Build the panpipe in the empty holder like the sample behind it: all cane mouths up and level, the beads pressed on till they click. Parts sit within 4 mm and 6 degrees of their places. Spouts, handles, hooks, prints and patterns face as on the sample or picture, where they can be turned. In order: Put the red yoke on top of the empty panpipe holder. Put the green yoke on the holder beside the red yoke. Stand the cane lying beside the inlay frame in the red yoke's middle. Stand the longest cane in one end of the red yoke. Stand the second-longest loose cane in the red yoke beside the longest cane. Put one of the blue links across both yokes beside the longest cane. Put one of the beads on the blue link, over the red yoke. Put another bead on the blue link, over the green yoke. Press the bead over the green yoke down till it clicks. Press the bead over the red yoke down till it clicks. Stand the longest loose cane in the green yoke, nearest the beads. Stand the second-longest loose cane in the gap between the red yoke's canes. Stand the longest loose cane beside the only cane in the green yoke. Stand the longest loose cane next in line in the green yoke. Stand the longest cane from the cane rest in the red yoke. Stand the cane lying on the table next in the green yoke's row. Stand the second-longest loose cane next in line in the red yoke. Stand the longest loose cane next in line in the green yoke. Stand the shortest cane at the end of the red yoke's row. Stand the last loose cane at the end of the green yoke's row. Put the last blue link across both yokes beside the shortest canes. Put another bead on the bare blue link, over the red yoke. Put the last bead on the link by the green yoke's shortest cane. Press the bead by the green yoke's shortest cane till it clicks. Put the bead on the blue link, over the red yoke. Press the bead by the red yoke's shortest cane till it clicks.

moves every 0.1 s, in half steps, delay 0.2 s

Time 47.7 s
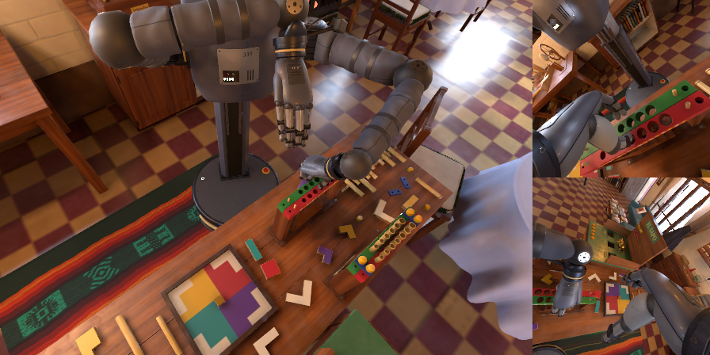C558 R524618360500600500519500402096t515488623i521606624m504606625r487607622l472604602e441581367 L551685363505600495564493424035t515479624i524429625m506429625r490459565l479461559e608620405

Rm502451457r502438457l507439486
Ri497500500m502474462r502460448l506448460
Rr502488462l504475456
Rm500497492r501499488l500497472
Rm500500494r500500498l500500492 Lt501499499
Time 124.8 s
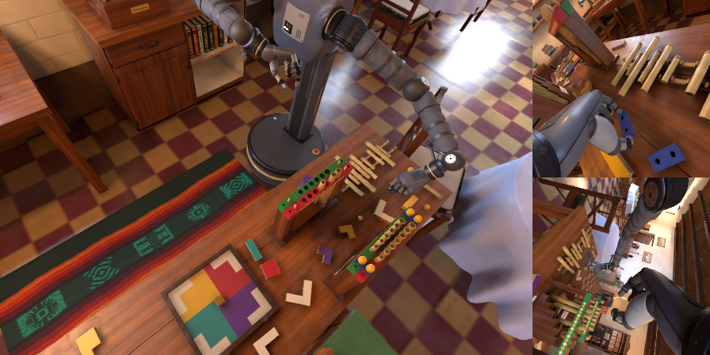C558 R532654434536544418592498539014t515527624i515567625m506543574r490540566l479539560e452634530 L649734388500600500598500518029t515483624i515422625m507457568r490460561l479460555e658674463

L430426489500528500500m500500497r500499497l500499498
L424424489500532500500
L423426491502532501500
L421426490502532501500m500499498r499499499l500499499
L421426490500532500500
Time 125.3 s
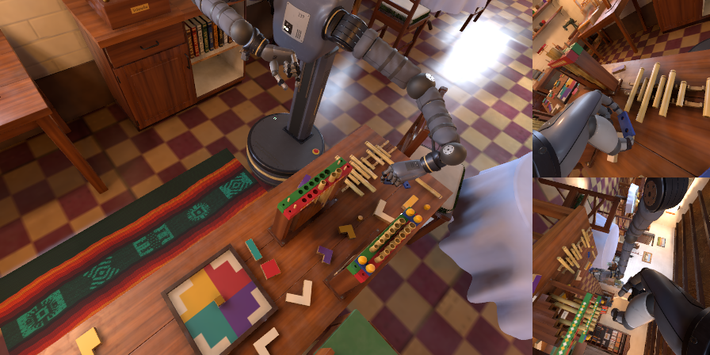C558 R532654434536544418592498539014t515527624i515567625m506543574r490540566l479539560e452634530 L632715385500600499600500493029t515483624i515422625m507457564r490459557l479459552e658667459

L423426491500532500500
L424426489500532500500t500486498m500499500r500498499
L424426489500532500500
L421426490502532501500
L421430490502532501500
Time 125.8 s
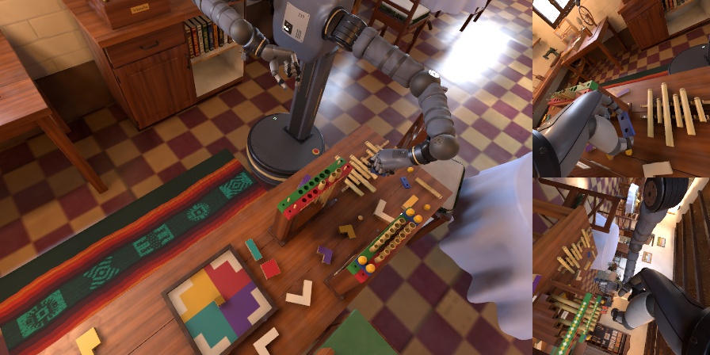C558 R532654434536544418592498539014t515527624i515567625m506543574r490540566l479539560e452634530 L612695382501600499593499464030t515483624i515422625m507455563r490457556l478458551e651656447

L419434489500532500500
L417446488500534500500
L416460490499534502500
L421478490499532502500
L430492489500530500500
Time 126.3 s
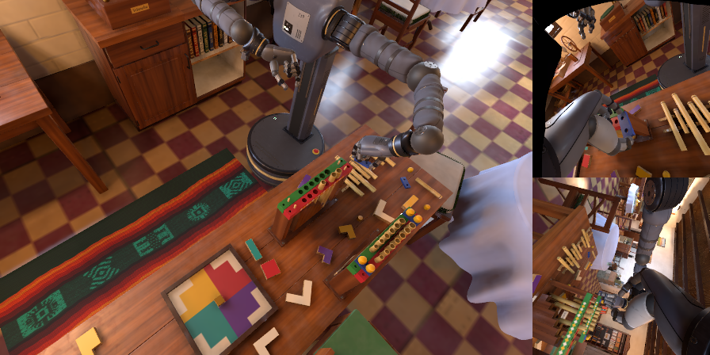C558 R532654434536544418592498539014t515527624i515567625m506543574r490540566l479539560e452634530 L590678380500600500578500438030t514483624i515422625m507455563r490457556l478459551e636639434

L448502493500522500500
L469506496500514500500
L487504499
hold
hold
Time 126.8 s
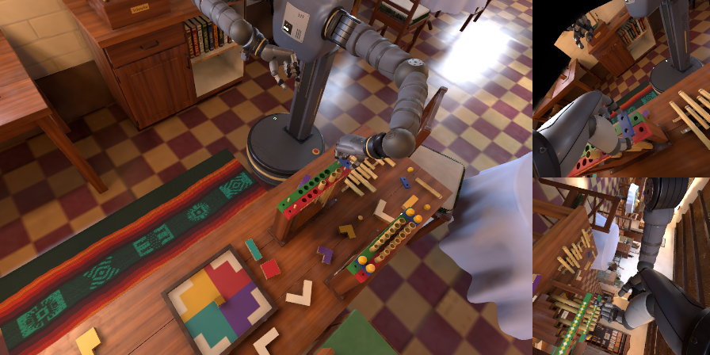C558 R532654434536544418592498539014t515527624i515567625m506543574r490540566l479539560e452634530 L576677378500600500564500423030t514483624i515422625m507455563r490457556l478458551e621633427

hold
L500502500499500502500
L500504500500500504500
L503506499500498504500
L503508499499498506500
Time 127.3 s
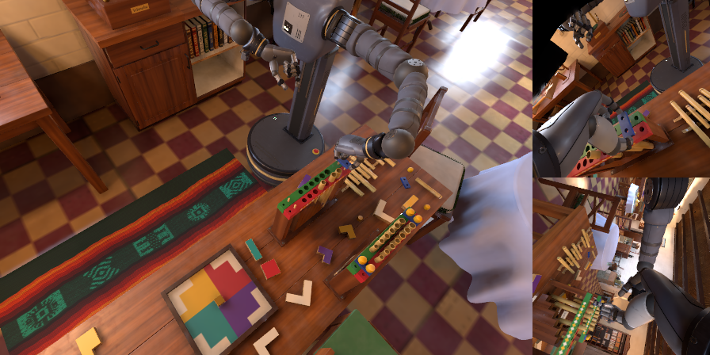C558 R532654434536544418592498539014t515527624i515567625m506543574r490540566l479539560e452634530 L575678378499600500564500423030t514483624i515422625m507455563r490457556l478458551e620633427

L502510501
L500512500
L500510500
L499506502
L499502502
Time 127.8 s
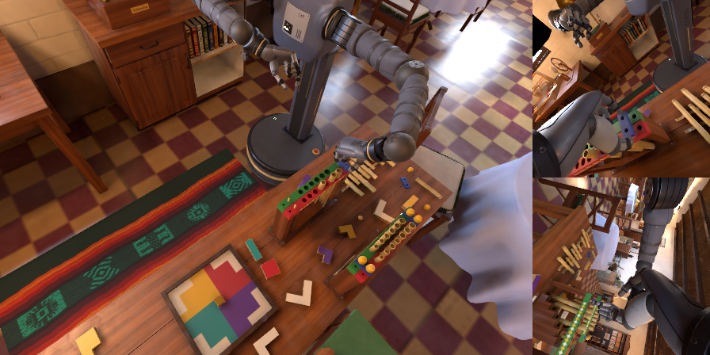C558 R532654434536544418592498539014t515527624i515567625m506543574r490540566l479539560e452634530 L576680378496600500564502424030t514483624i515422625m507455563r490457556l478458551e622635427

hold
hold
L500504500
L500510500t502490499i501510499
L500512500t500497500i500503500
L500510500t500501500i500499500
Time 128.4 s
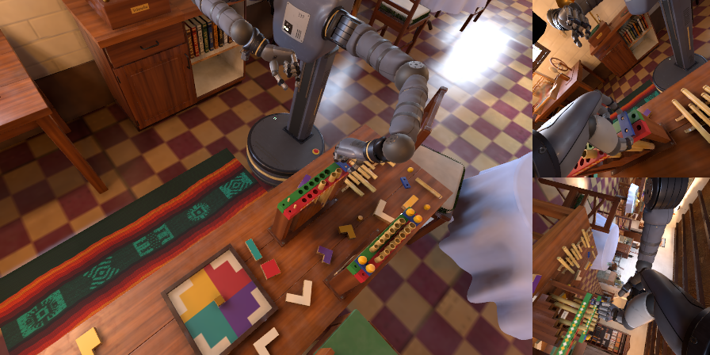C558 R532654434536544418592498539014t515527624i515567625m506543574r490540566l479539560e452634530 L576681378496600500564502423030t514483624i515422625m507455563r490457556l478458551e622635427

L499506502t499502500i500498500
L499502502t500503500i500497500
Lt500504500i500496500
L500496500t500504500i500497500m500501505r500502504l500501502
L500486500m500502507l500502505
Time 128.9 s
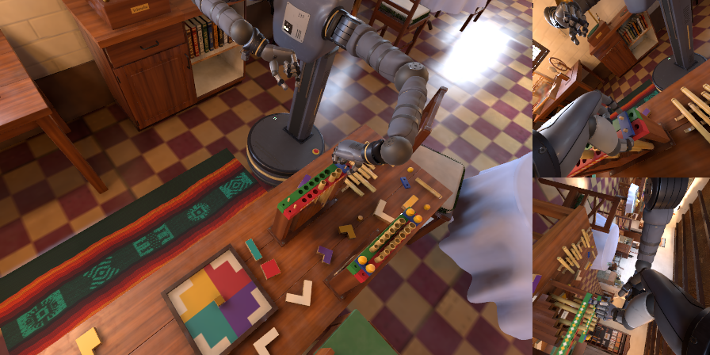C558 R532654434536544418592498539014t515527624i515567625m506543574r490540566l479539560e452634530 L576684378496600500564502423034t514486625i515419625m507455563r490457556l478459551e622636427

L500476500t501502500m500502508r500502507l500501504
L500474500t501501500m500500506r500500504
L499478502r500500504l501500502
L499486502m500500502
Lr500500502l500500502
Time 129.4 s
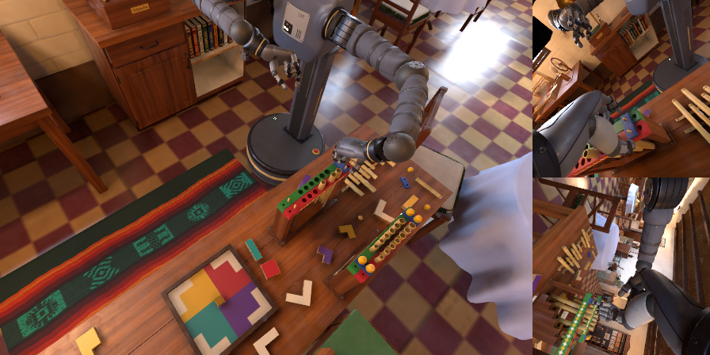C558 R532654434536544418592498539014t515527624i515567625m506543574r490540566l479539560e452634530 L576680378496600500564502423038t515490625i515416625m507457572r490459562l478460556e622635427

L500500500l500500502
Lr500501501
Lr500501501
L500494500
L500490500l500501501
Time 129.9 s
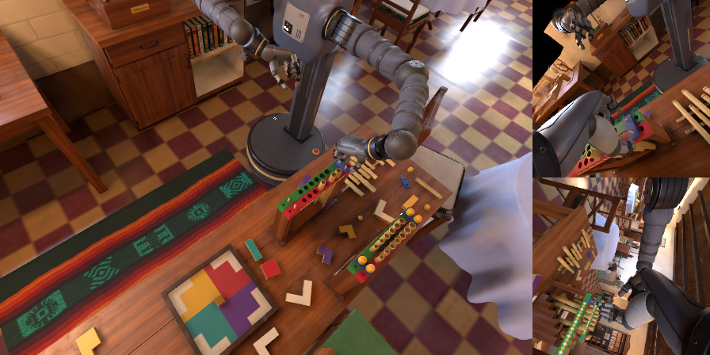C558 R532654434536544418592498539014t515527624i515567625m506543574r490540566l479539560e452634530 L576678378496600500564502423039t515490625i515416625m507457574r490459565l478460559e622634427

L500488500
L500488500
Ll501500500
hold
hold
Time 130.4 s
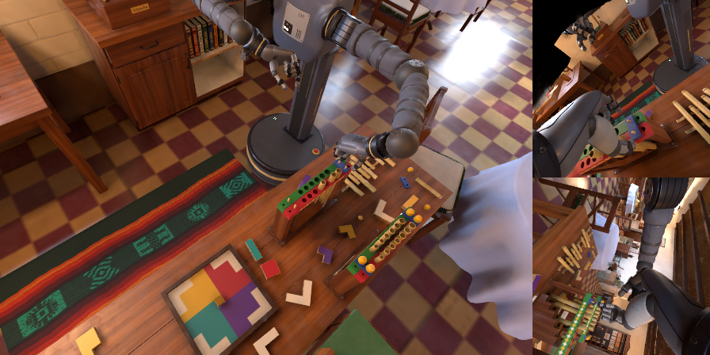C558 R532654434536544418592498539014t515527624i515567625m506543574r490540566l479539560e452634530 L576676378496600500564502423039t515490625i515416625m507457574r490460566l478461560e621634427

Li501499500m500500501
Lt500505501i502493501m499499512
Lt500513500i505486500m498488533
Lt500518499i506482499m499458546
Lt500516498i506486498m501445536
Lm502455516
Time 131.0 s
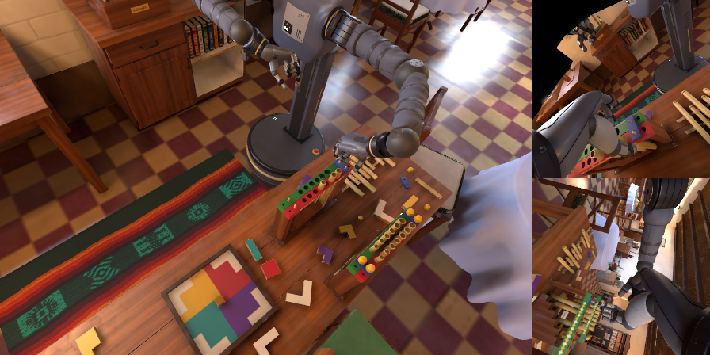C558 R532654434536544418592498539014t515527624i515567625m506543574r490540566l479539560e452634530 L576676378496600500564502423056t515499625i518405626m505451599r490460566l479461559e621634427

L501498503m501474502
hold
hold
L504496500500494500500t500499500i501500500m500500499
L513492500500488500500t500492502i501504501m500504500
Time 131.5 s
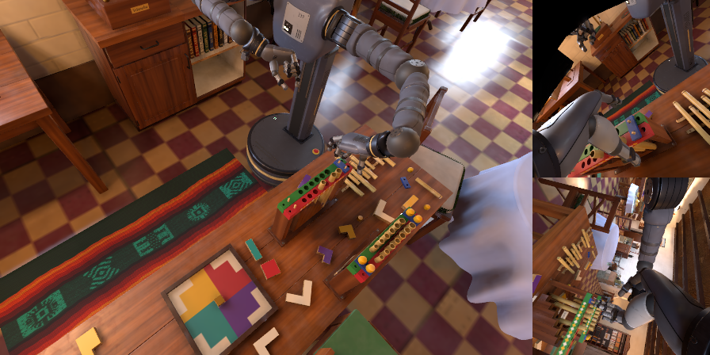C558 R532654434536544418592498539014t515527624i515567625m506543574r490540566l479539560e452634530 L576675378496600500564502423096t515512623i523396625m506394625r490460566l479461559e622634427

L527488499500480500500t500484501i500512500m500512500
L540488499502474501500t500485501m500513501
L547490498502466501500t500490500i500506499m500512500
L551496499500462500500t500489500i500509500m500512500
L554506498500462500500t500488500i500512500m500512500
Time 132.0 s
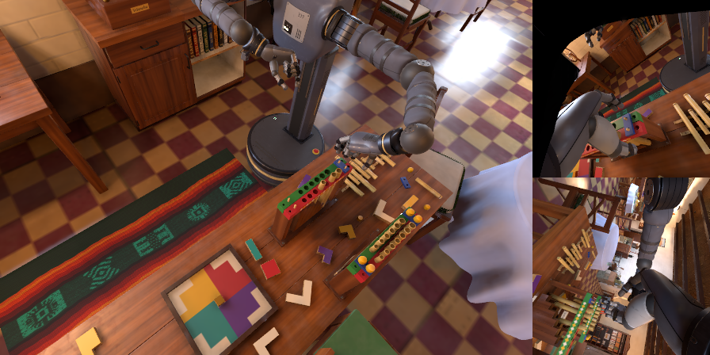C558 R532654434536544418592498539014t515527624i515567625m506543574r490540566l479539560e452634530 L582673377496600500576503435073t515496625i523408626m506407626r490460566l479461559e627635430

L554512498500462500500t500489500m500512500
L552518498501462498500t500490500i500511500m500512500
L552524498501462498500t500501500i500501500m500501500
L554528498502462501500t500496499i500504499m500503499r500500499l500500499
L554528498502462501500t500496500i500506500m500504500r500500501l500500501
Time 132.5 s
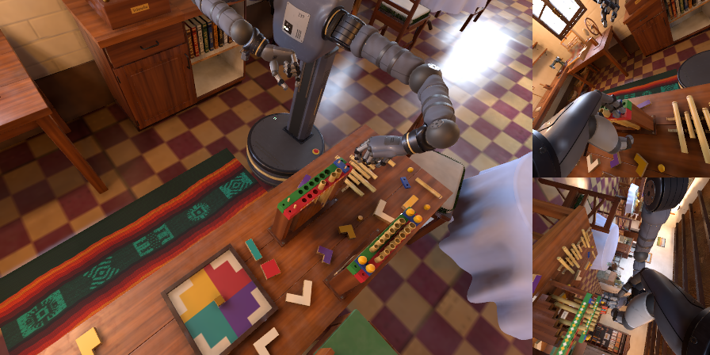C558 R532654434536544418592498539014t515527624i515567625m506543574r490540566l479539560e452634530 L596676377497600499594503466041t515481625i523424626m506425625r490460566l479461559e641643437

L554532498500462500500t500496499i500504499m500504499r500499500l500499500e533548538
L552534498500462500500t500499500i500501500m500502500r500500501l500500501
L552534498500462500500t500498500i500501500m500501500l500500499
L554534498501460498500t500493499i500504500m500503500r500500498l500500498
L554534498501460498500t500499500i501500500m500501500r500500499l501500500
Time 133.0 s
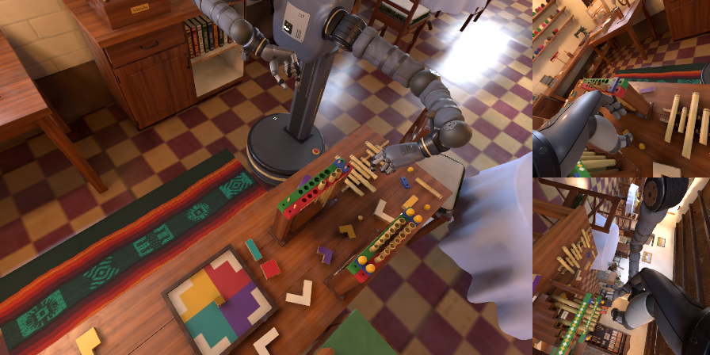C558 R532654434536544418592498539014t515527624i515567625m506543574r490540566l479539560e452634530 L611684376496600498600504501035t515478624i523427625m506428625r490460566l479461560e650654446

L552534498500462500500i501500500l500500501
L552534498500462500500r500500501
L551534499501462498500i500501500
L553534500501462498500e513532533
L554534498500462500500
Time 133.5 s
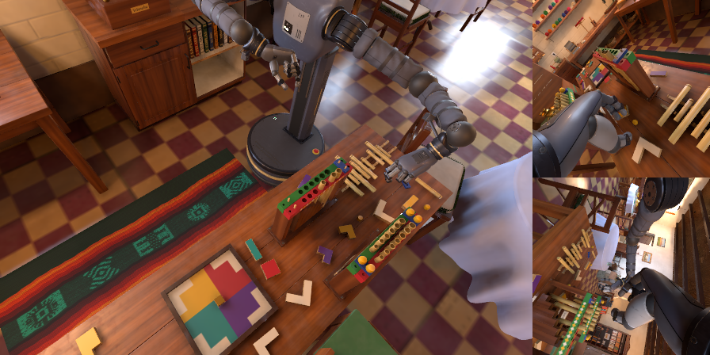C558 R532654434536544418592498539014t515527624i515567625m506543574r490540566l479539560e452634530 L625694375498600498593503537032t515476624i524429625m506430625r490460566l479461560e657663456

L552534498500462500500
L552536498500462500500
L552534498500462500500
L554534498501462498500
L554534498501462498500
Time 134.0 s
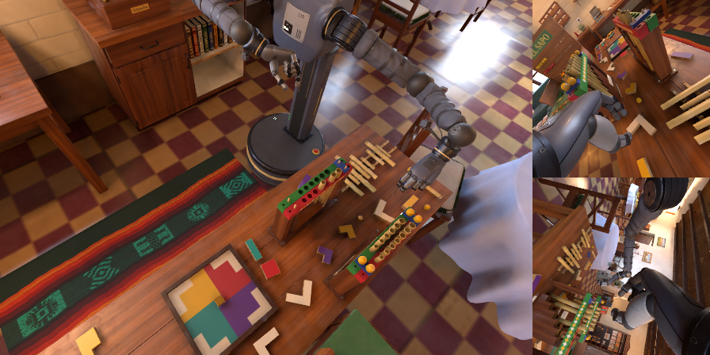C558 R532654434536544418592498539014t515527624i515567625m506543574r490540566l479539560e452634530 L639703374498600498574502567032t515477624i524430625m506430625r490460566l478461560e660670465

L552534498500462500500
L552536498500462500500e503516521
L552536498501462498500e501516518
L552534498501460498500
L552534498500460500500
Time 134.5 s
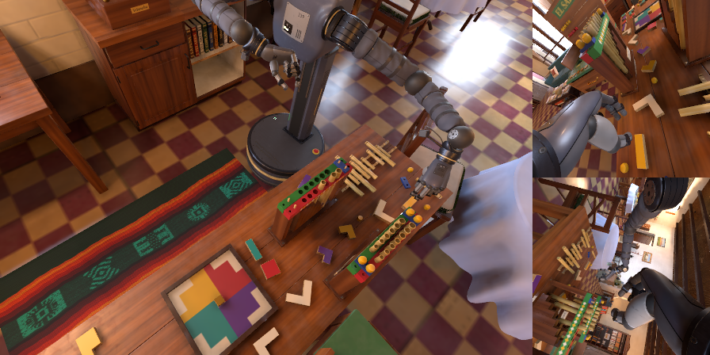C558 R532654434536544418592498539014t515527624i515567625m506543574r490540566l479539560e452634530 L653713373499600499547502588032t515477624i524430625m506430625r490460566l478461560e662674471

L554534498500462500500
L554534498500462500500
L554536498501462498500
L552534498501462498500
L547532498501464498500
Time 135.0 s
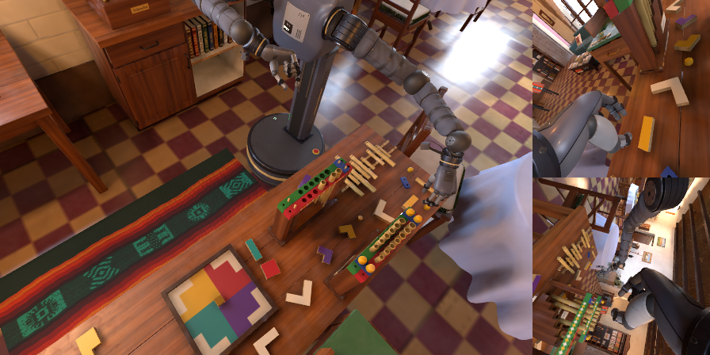C558 R532654434536544418592498539014t515527624i515567625m506543574r490540566l479539560e452634530 L668722372499600499512501599032t515477624i524430625m506430625r490460566l478461560e663676475

L543526498500470500500
L531520499500478500500
L521512499501486498500
L509506500501492498500
L502500501
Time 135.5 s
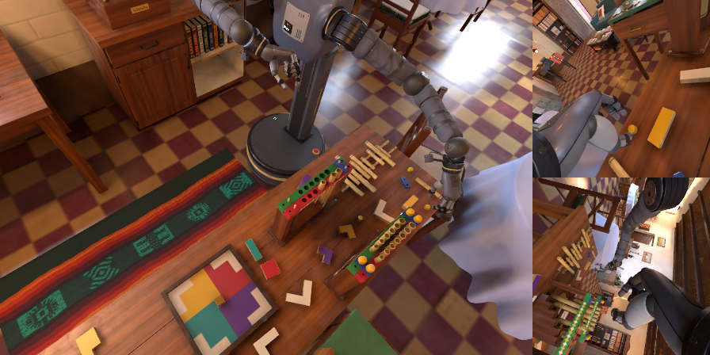C558 R532654434536544418592498539014t515527624i515567625m506543574r490540566l479539560e452634530 L678729372499600500485500599032t515477624i524430625m506430625r490460566l478461560e662676474

hold
hold
L500506500e496510500
L500516500
L502530501
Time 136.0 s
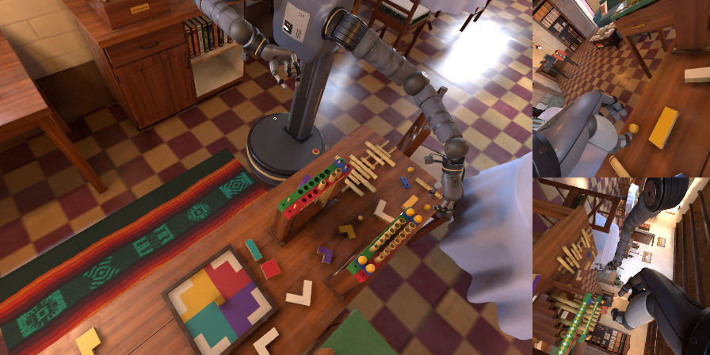C558 R532654434536544418592498539014t515527624i515567625m506543574r490540566l479539560e452634530 L679730372500600500483500599032t515477624i524430625m506430625r490460566l478461560e662676474

L502538501t500496500i500503500m500503500
L502540501i500504500m500504500
L500536500t500496500i500504500m500504500
L500524500t500496500i500504500m500504500
L500512500t500496500i500504500m500504500
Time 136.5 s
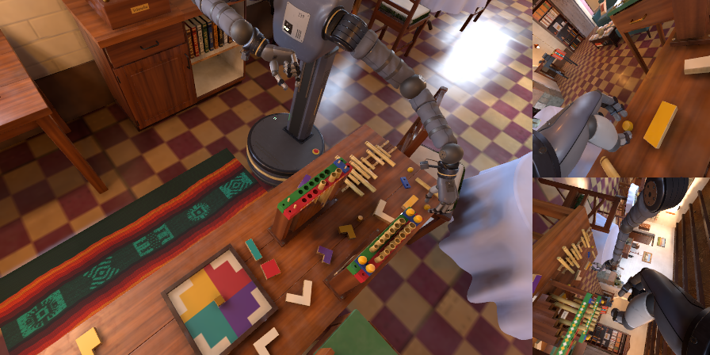C558 R532654434536544418592498539014t515527624i515567625m506543574r490540566l479539560e452634530 L680738372500600500483500599025t515473624i524433625m506433625r490460566l478461560e660679473

L499504502t500496500i500504500m500504500
Lt500496500i500504500m500504500
Lt500496500i500504500m500504500
Lt500501500i500505500m500502500
Lt500498500i499501500m500501500
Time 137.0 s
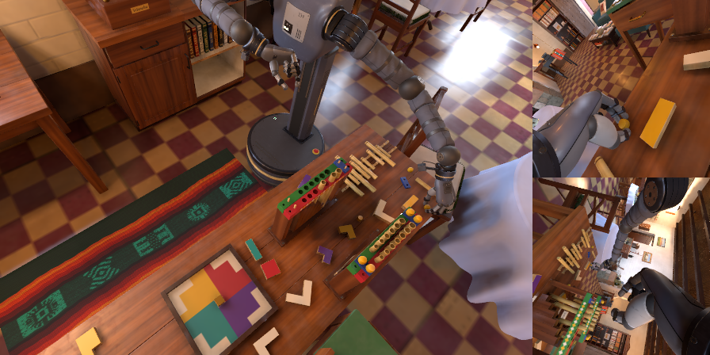C558 R532654434536544418592498539014t515527624i515567625m506543574r490540566l479539560e452634530 L679741372500600500483500599015t515469624i524438625m506438625r490460566l478461560e660680472

Lt500493498i499501499m500502499r500500499l501500499
Lt501488496i499503498m500504498r500500497l501500497
Lt501488496i499505498m500505498
Lr500500497l501500497
L500492500m500506498r500500497
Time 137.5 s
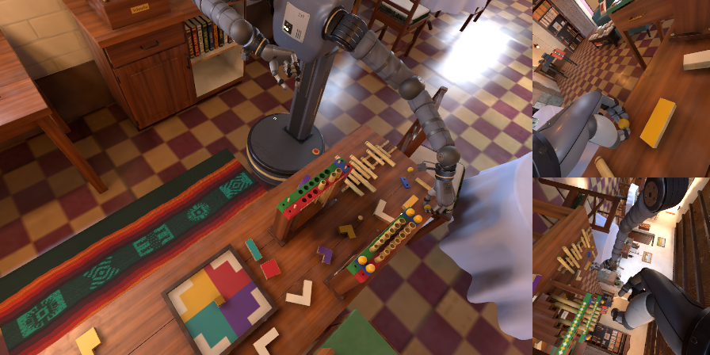C558 R532654434536544418592498539014t515527624i515567625m506543574r490540566l479539560e452634530 L679741372500600500483500599013t515467624i524439625m506439625r490460564l479461558e660680472

L498482499r500500497l500500498
L494468499r500500497l500500498
L487456500
L471448502r500499497l500499498
L448442502
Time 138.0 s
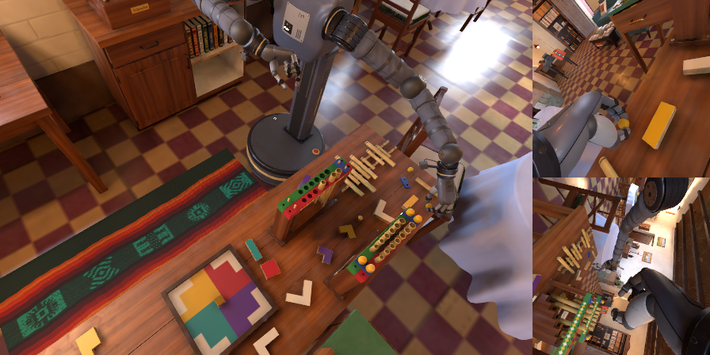C558 R532654434536544418592498539014t515527624i515567625m506543574r490540566l479539560e452634530 L679736371500600500483500599012t515467624i524439625m506439625r490460560l479461554e661679473

L426440503e508492515
L412442503m500506497r499499499l500499498e505496509
L406442503
L404442502
L404442502r500499499
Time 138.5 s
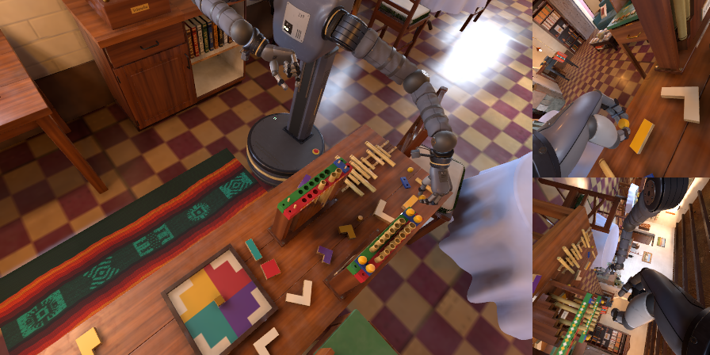C558 R532654434536544418592498539014t515527624i515567625m506543574r490540566l479539560e452634530 L662721372500600500483500598012t515467624i524439625m506439625r490459557l479459552e663676476

L406442503
L406440503e493488472
L406442503e490486464
L404442502e488480459
L404442502e486474454
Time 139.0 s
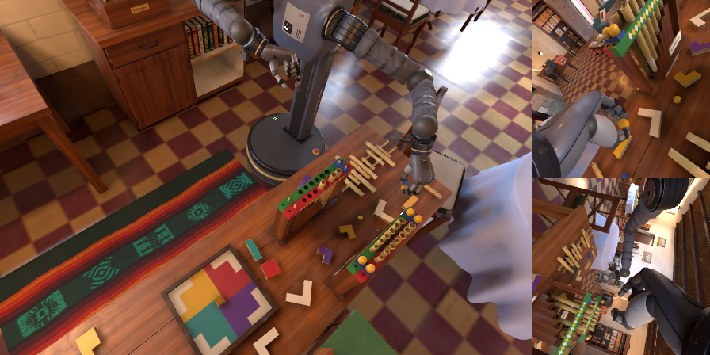C558 R532654434536544418592498539014t515527624i515567625m506543574r490540566l479539560e452634530 L636705373500600500483500598012t515467624i524439625m506439625r490458556l478459551e663672472

L403442504
L403442504
L406440503
L406442503
L402448503
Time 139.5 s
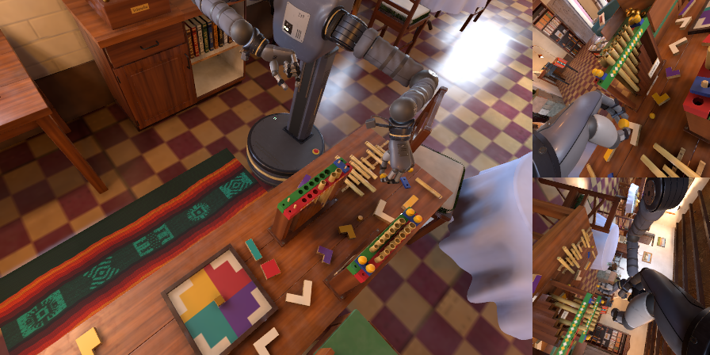C558 R532654434536544418592498539014t515527624i515567625m506543574r490540566l479539560e452634530 L611690374500600500483500598012t515467624i524439625m506439625r490458556l478459551e659664459

L402454503
L406466503
L415476502
L437488502
L460496501
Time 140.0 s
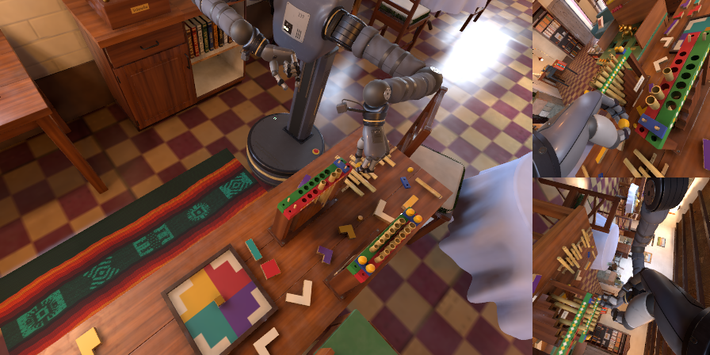C558 R532654434536544418592498539014t515527624i515567625m506543574r490540566l479539560e452634530 L585678375500600500483500599012t515467624i524439625m506439625r490458556l478459551e649650444

L481498502
L495498502499502502500
hold
hold
L500502500
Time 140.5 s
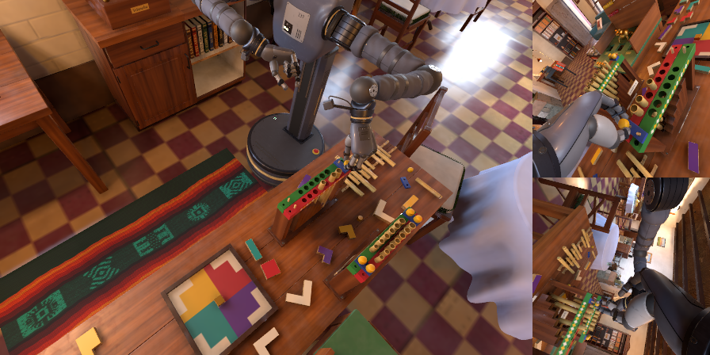C558 R532654434536544418592498539014t515527624i515567625m506543574r490540566l479539560e452634530 L578677376500600500484500599012t515467624i524439625m506439625r490458556l478459551e643645439

L500504500498500499500t500490498r500499499l500499500
L499506502497500496500
L499508502497500496500
L499510502
L500510500
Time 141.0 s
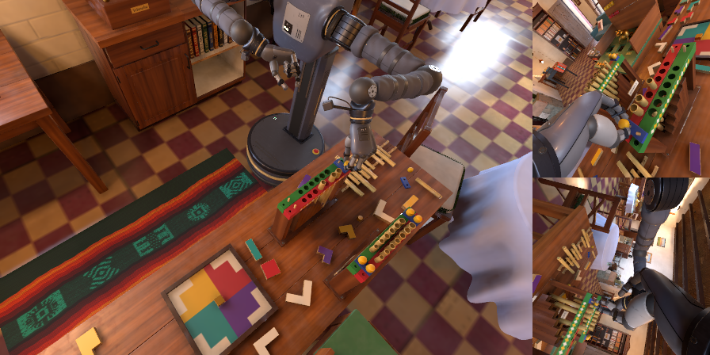C558 R532654434536544418592498539014t515527624i515567625m506543574r490540566l479539560e452634530 L578678376501600499484502599012t515467624i524440625m506439625r490457556l478458551e644646439

L500508500
hold
L499502502
hold
hold
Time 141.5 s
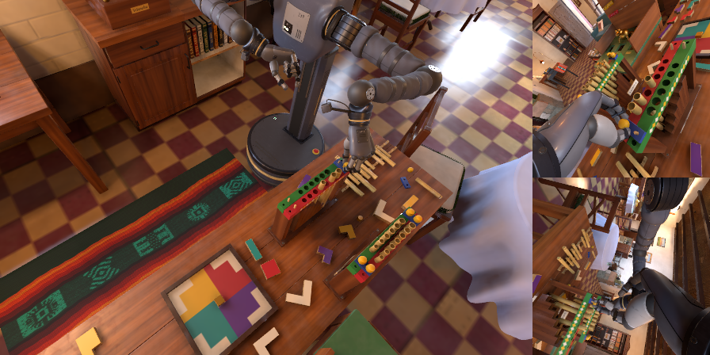C558 R532654434536544418592498539014t515527624i515567625m506543574r490540566l479539560e452634530 L578680376501600498484502599012t515467625i524440625m506439625r490457556l478458551e644646440

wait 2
L500500500t500494498i500503499m500503499
L500502500t500499500i500501500m500501500
Lt500501500i500499500m500499500
Lt500502500i500497500m500497500
Lt500503500i500496500m500496500
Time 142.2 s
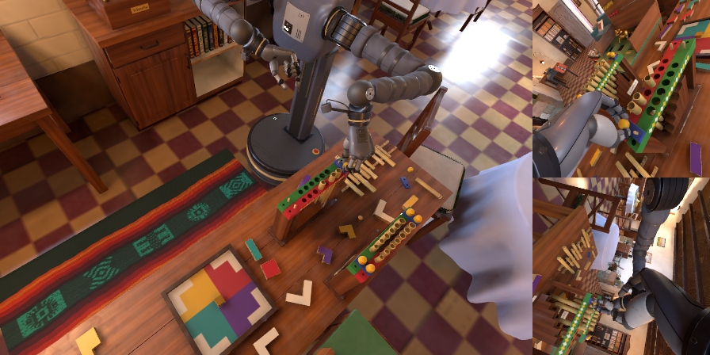C558 R532654434536544418592498539014t515527624i515567625m506543574r490540566l479539560e452634530 L578681376501600498484502599013t515468625i524440625m506439625r490457556l478458551e644646440

L500496500t500505500i500495500m500496500r500501501l500501501
L500486500t500504500i500497500r500501502
L500476500r500501505l500501504
L499474502m500499500r500501504l501503505
L499478502r500501506l501502506
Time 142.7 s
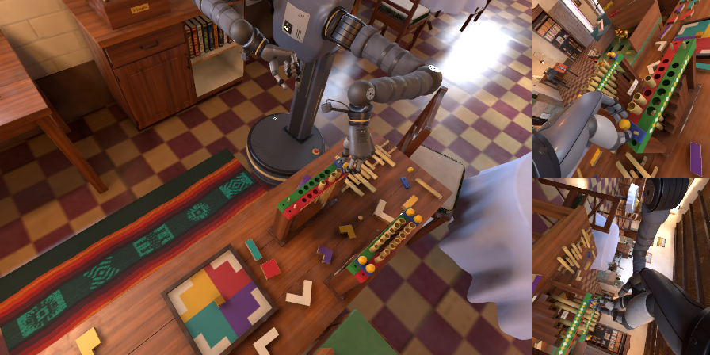C558 R532654434536544418592498539014t515527624i515567625m506543574r490540566l479539560e452634530 L578680376501600498484502599024t515473625i524434625m506434625r490458557l478459551e644646439

L500486500r500501505
Lr500501504
Lr500500502l500500502
hold
Lr500500501
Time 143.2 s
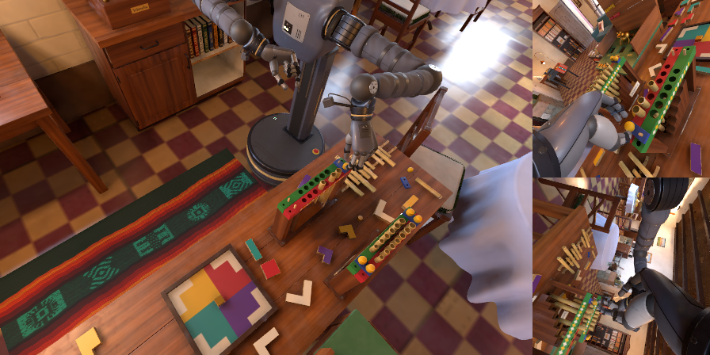C558 R532654434536544418592498539014t515527624i515567625m506543574r490540566l479539560e452634530 L578675376501600498484502599025t515474625i524434625m506433625r490460565l478461558e643645439

L504494500
L511490494500504500500t500503500i500495500m500496500
L526488488500512500500
L539494478500520500500
L550512473500524500500
L555536468500526500500e528538531
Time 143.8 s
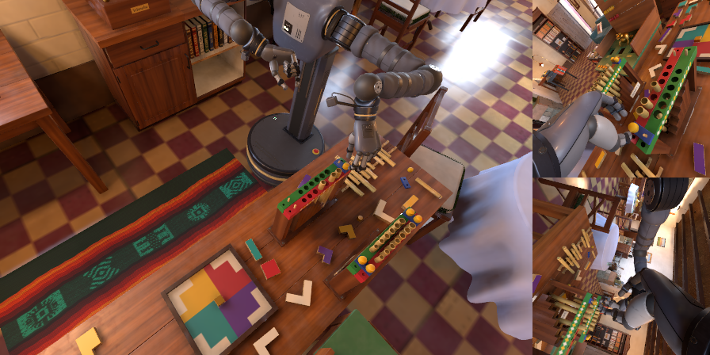C558 R532654434536544418592498539014t515527624i515567625m506543574r490540566l479539560e452634530 L580674374501600498487502599031t515476625i524430625m507430625r490460566l478461560e645646440

L551564471502524501500e529542533
L545582475502522501500
L541592479500520500500
L538596480500518500500
L536596479499518502500
